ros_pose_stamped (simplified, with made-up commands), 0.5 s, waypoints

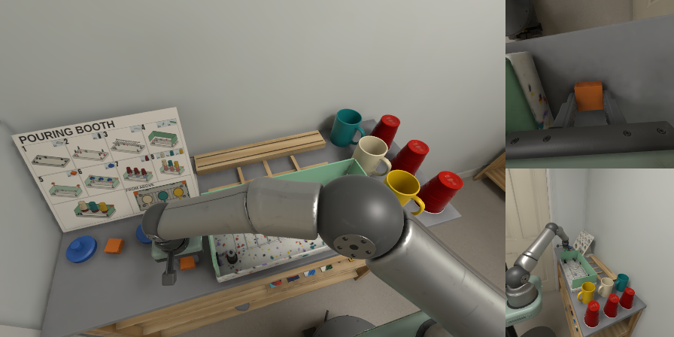R 419 510 17, 0 0 -100, 8 100 0, 37. Base. Camera 162 392 682, 60 -16 -78, -28 -96 -1
pose: {position: {x: 0.4193, y: 0.5101, z: 0.0174}, orientation: {x: -0.038, y: -0.999, z: 0.001, w: 0.002}}
gripper: {position: 0.0371}
base: {forward: 0.0000, left: 0.0000, turn_left: 0.000}

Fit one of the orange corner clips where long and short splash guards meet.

pose: {position: {x: 0.4196, y: 0.5097, z: 0.0791}, orientation: {x: -0.017, y: -1.000, z: -0.001, w: 0.000}}
gripper: {position: 0.0343}
base: {forward: -0.0002, left: 0.0000, turn_left: 0.000}
